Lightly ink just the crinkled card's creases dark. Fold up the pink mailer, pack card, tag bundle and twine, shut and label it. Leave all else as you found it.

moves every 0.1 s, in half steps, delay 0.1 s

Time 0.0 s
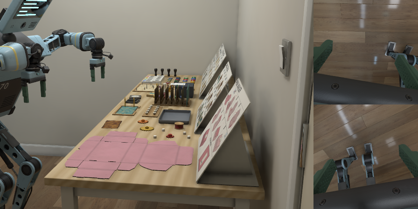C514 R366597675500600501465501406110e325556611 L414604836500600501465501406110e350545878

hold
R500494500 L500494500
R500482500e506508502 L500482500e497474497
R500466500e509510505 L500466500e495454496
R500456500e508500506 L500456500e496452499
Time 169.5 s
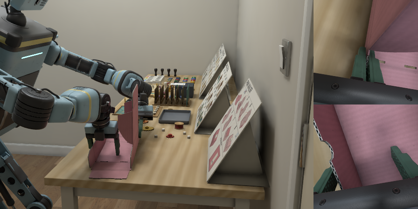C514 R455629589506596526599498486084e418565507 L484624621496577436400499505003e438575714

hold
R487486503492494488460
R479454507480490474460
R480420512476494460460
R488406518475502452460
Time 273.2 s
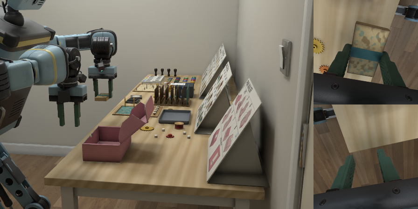C514 R431590551500600500599500485040e399541482 L447591648501600499401501514049e438536724

L523542411500496500500
L513528446
hold
L498500499
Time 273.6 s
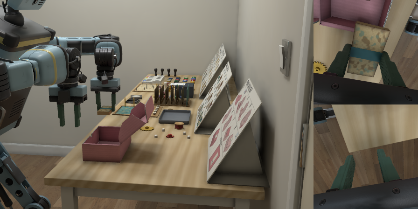C514 R431590551500600500599500485040e399541482 L452600630500600500401500512049e447541706

hold
L501500493
L503506458e515496456
L503514420e525500420
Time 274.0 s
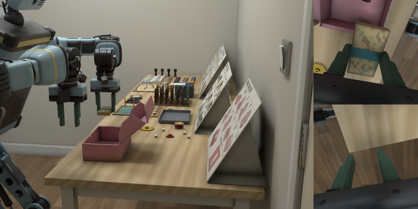C514 R431590551500600500599500485040e399541482 L452600629500600500401500512049e449541703

L502516402
L502518399
L502516402
L503520407
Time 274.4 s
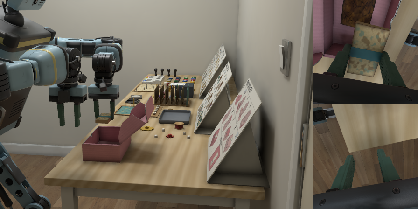C514 R431590551500600500599500485040e399542482 L453604608500600501401500512049e453544681

L505536430
L511554458e495524458
L512566482
L511568496
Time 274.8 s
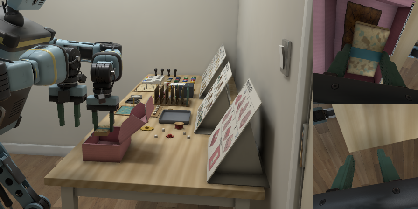C514 R431590551500600500599500485040e399541482 L455613594500600500401500512049e452549669

L506566502
L503554500
L500538500
L500524500500500500513
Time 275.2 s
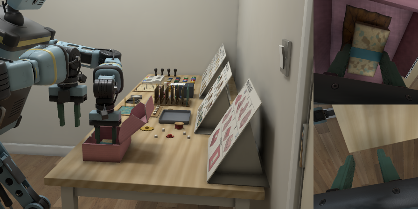C514 R431590551500600500599500485040e399541482 L456625594500600500401500512049e451555669

L500512500
hold
hold
hold
hold
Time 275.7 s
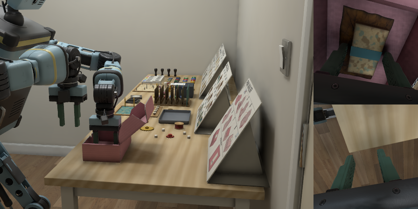C514 R431590551500600500599500485040e399541482 L456629594500600500401500512062e451557669

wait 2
L500464500
L499428502e509456508
L496414502e510446510
L489418504500502500500
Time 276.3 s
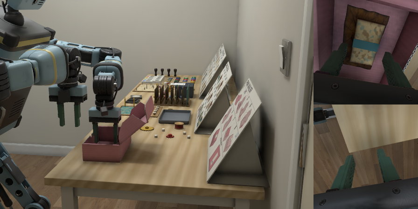C514 R431590551500600500599500485040e399541482 L455618594500600500401500512062e452553669

L469424513
L452436525500498500500
L469460552494484498500
L499480578487470494500
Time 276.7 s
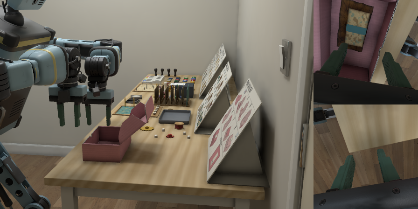C514 R431590551500600500599500485040e399541482 L448603598501600499401501511062e453544673

L516494595482464493500e485498627
L521498602483464496500
L521498602483466496500
L525500600484466495540
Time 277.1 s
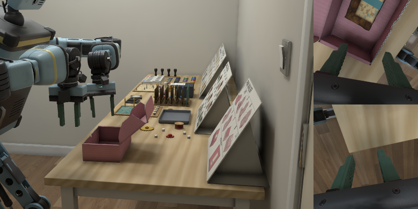C514 R431590551500600500599500485040e399541482 L451601619507599487401505484062e450543699

L537500594485466493540
L549500586487468494532
L565500575488474496500e450498572
L579502568490478497500e458494556
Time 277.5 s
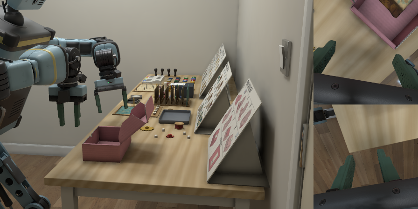C514 R431590551500600500599500485040e398541482 L460601639516596479409507460104e438545724

L586502562490480497500
L590504560491480495500
L592504558491480495500
L592502558491480495500
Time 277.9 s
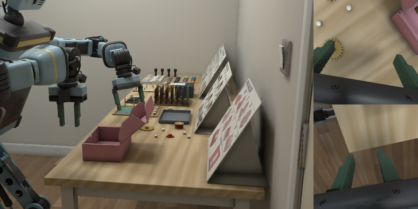C514 R431590551500600500599500485040e399541482 L479602653522594475416505446104e430545733

L592500558491480495500
L592502561490480497500
L592502561491480495500e501500498
L590502560491480495500e509498492
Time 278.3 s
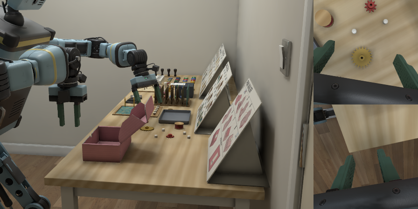C514 R431590551500600500599500485040e399541482 L501602668530591472427503432104e428547735

L589502556491480495500
L584510549491482495500
L571534526494486498500
L553558507497492497500
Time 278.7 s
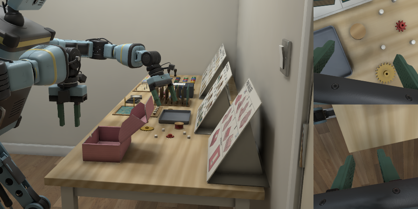C514 R431590551500600500599500485040e399542482 L517604679535589470435500424104e431548732

L529544495
hold
hold
hold
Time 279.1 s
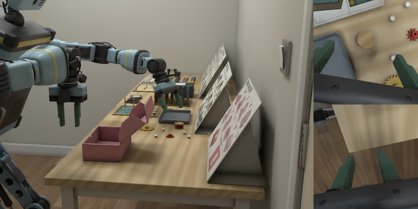C514 R431590551500600500599500485040e399542482 L523611679537588470437500422104e434552727

hold
hold
L501502498
hold
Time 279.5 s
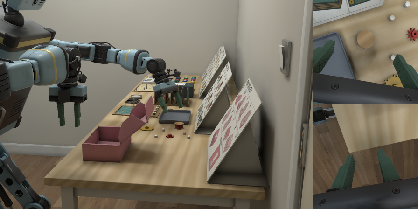C514 R431590551500600500599500485040e399542482 L523611679537588470437500422104e434552727

hold
hold
L514534486502500501462
L527566473
L523572475e526528454
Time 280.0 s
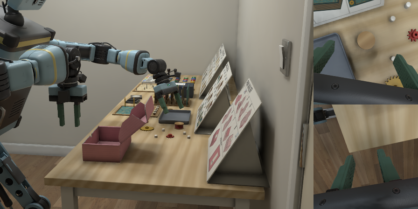C514 R431590551500600500599500485040e399542482 L525616676536589471437500422096e437556722

L514558488500498500500
L505542497
L500530497
L501514498
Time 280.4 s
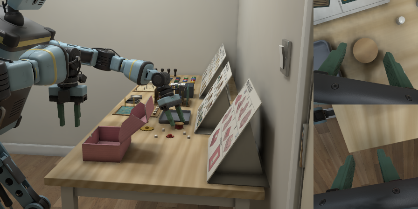C514 R431590551500600500599500485040e399541482 L527627674536589471437500422066e439559718

hold
hold
hold
hold
hold
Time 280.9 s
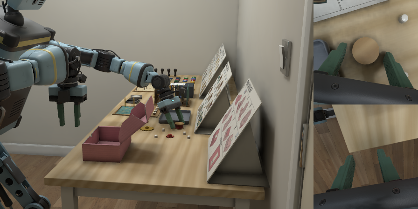C514 R431590551500600500599500485040e399541482 L528629674536589471437500422066e439560717

L500498503
hold
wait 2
L501500498500500500468
hold
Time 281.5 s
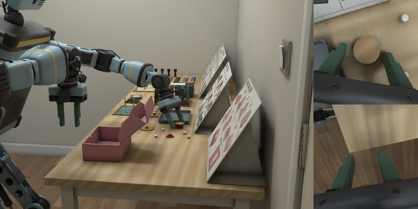C514 R431590551500600500599500485040e399541482 L528629674536589471437500422066e439560717

L501500498498502499500
hold
hold
L500498500
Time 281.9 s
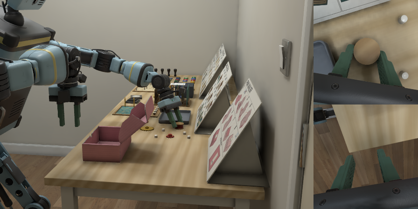C514 R431590551500600500599500485040e399541482 L528629674537588470437500423041e439560717

L500480500
L500454500500500500504
L500426500
L499408502
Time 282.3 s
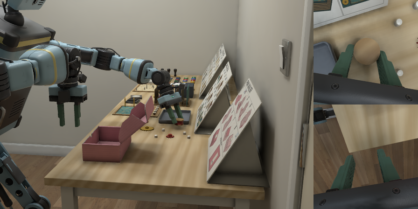C514 R431590551500600500599500485040e399541482 L528622674537588470437500423041e439558718

L499400502e500452516
L500406500e501454511
L500442500
L500482500
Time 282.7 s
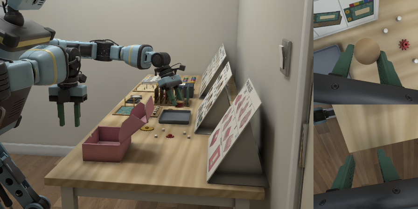C514 R431590551500600500599500485040e399541482 L528602674537588470437500423041e439549722

hold
hold
L461500479504512501500
L423500456509526505500
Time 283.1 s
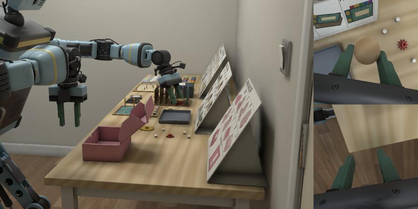C514 R431590551500600500599500485040e399542482 L525601672535589470434500425041e438548724

L409498450511534506500
L409498450509534505500
L408500449509534505500e487490516
L408500449511534506500e492488509
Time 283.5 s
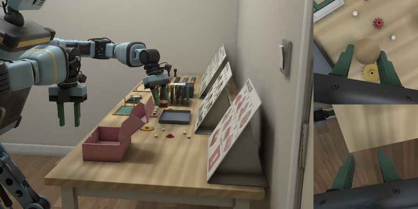C514 R431590551500600500599500485040e399541482 L505601661525592469418503443041e434546728

L408498449511534506500e499492502
L408500449511534506500e501496498
L409498450510534503500e505490497
L409500450510534503500
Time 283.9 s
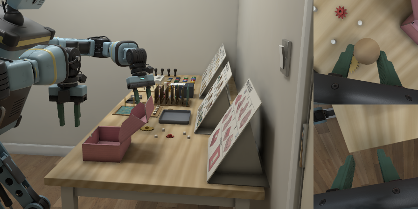C514 R431590551500600500599500485040e398541482 L488601651515595471407504463041e434545728

L408498452511532506500
L409496450511532506500
L411500451511534506500
L411500451509534505500
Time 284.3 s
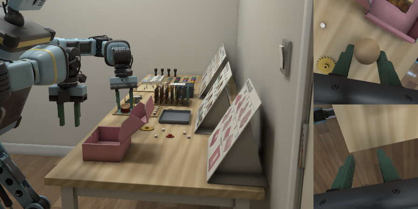C514 R431590551500600500599500485040e399542482 L466600638505597477400503491041e438544723

L410498453509532505500
L415498455509530505500e528490453
L449498471506520502500
hold
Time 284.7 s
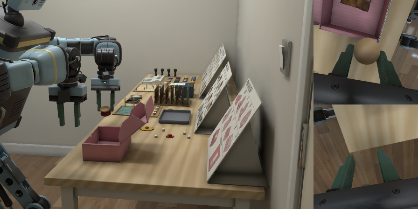C514 R431590551500600500599500485040e399542482 L450600630498598482401500511041e443543716

L499502502
hold
L502502494
L511514458501498493500
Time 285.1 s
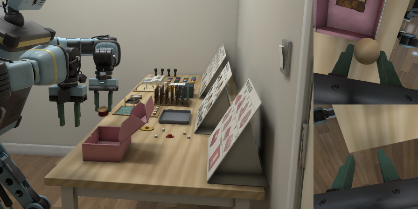C514 R431590551500600500599500485040e399542482 L449600629498598483401500512041e443543715

L520530421498498486500
L521546419498500486500
L522554438497500487500
L519564467
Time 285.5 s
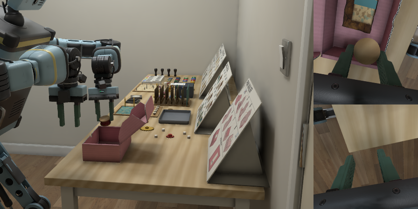C514 R431590551500600500599500485040e399542482 L453608615506598483401508512041e449546702

L516570490e498534486
L510568500e495530496
L503560500
L500546500
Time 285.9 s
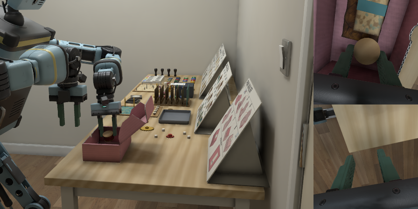C514 R431590551500600500599500485040e399541482 L456624612508598482401510511041e449555697

L500526500500500500511
L500512500
hold
hold
